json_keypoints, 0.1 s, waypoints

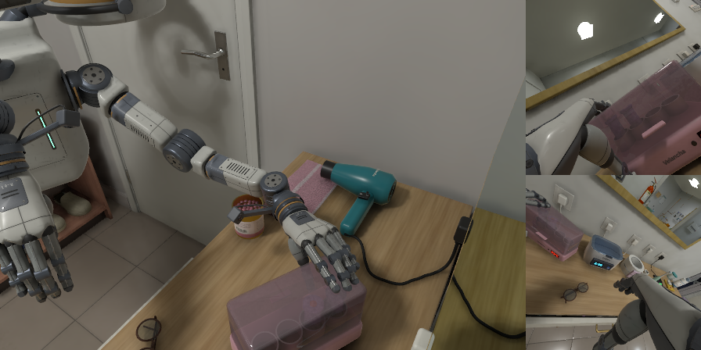R 529 17 212, 0 0 -100, 100 0 0, 96, tips 15 -12 123, 21 106 124, 4 106 125, -13 107 122, -28 104 102. L 711 379 91, 76 -9 -65, -64 7 -76, 96, tips 14 17 121, 21 -117 119, 4 -119 122, -13 -116 118, -29 -106 101. Camera 1017 107 643, -70 38 -61, 51 86 -4
{"right": {"points": [528.4, 17.2, 331.6, 470.8, 17.4, 211.4, 586.8, 17.3, 211.8], "thumb": [14.9, -12.0, 123.1], "index": [21.1, 105.6, 124.2], "middle": [3.9, 106.3, 125.3], "ring": [-12.6, 106.7, 121.6], "little": [-28.2, 104.3, 102.2]}, "left": {"points": [620.1, 389.9, 168.9, 673.4, 383.3, 46.9, 748.1, 374.6, 135.2], "thumb": [13.7, 16.5, 121.1], "index": [21.5, -117.4, 118.9], "middle": [3.8, -119.4, 121.8], "ring": [-13.0, -116.1, 118.4], "little": [-28.9, -106.1, 101.1]}}

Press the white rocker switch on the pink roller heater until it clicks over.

{"right": {"points": [530.7, 18.6, 330.3, 472.8, 18.6, 210.3, 588.8, 18.6, 210.3]}, "left": {"points": [622.7, 389.2, 160.9, 670.7, 381.9, 36.8, 749.2, 373.7, 121.8], "thumb": [15.6, 10.9, 123.1], "index": [21.0, -102.4, 125.4], "middle": [3.8, -102.4, 125.9], "ring": [-12.0, -104.0, 122.4], "little": [-27.9, -104.1, 102.1]}}
